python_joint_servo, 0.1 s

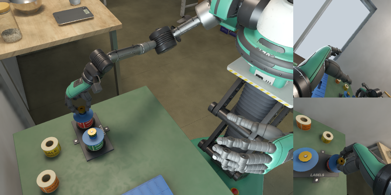R joints 47 33 -26 78 19 -79 43, 636 -346 104, 0 2 -100, 87 -49 -1, 22, tips 16 28 124, 24 63 125, 6 65 125, -10 43 56, -22 42 51. L joints 7 22 5 132 58 -34 53, 497 140 377, 41 -91 -2, -86 -38 -34, 96, tips 15 12 123, 21 -106 124, 4 -106 125, -13 -107 122, -28 -104 102. Torso joints 279. Camera 796 263 749, -43 -56 -71, -79 61 0
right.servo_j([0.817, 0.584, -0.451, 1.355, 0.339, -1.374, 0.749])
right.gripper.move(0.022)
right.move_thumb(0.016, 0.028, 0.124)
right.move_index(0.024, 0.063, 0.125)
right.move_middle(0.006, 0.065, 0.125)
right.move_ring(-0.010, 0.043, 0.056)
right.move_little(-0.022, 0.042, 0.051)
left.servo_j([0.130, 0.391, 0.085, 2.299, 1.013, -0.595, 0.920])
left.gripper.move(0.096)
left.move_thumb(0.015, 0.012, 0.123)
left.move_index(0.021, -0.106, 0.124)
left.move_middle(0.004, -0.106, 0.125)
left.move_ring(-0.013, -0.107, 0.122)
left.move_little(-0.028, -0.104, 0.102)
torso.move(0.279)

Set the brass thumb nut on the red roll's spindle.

right.servo_j([0.810, 0.582, -0.451, 1.347, 0.336, -1.361, 0.749])
right.gripper.move(0.007)
right.move_thumb(0.016, 0.047, 0.118)
right.move_index(0.023, 0.057, 0.123)
right.move_middle(0.006, 0.055, 0.121)
right.move_little(-0.021, 0.042, 0.051)
left.servo_j([0.132, 0.390, 0.083, 2.299, 1.010, -0.596, 0.921])
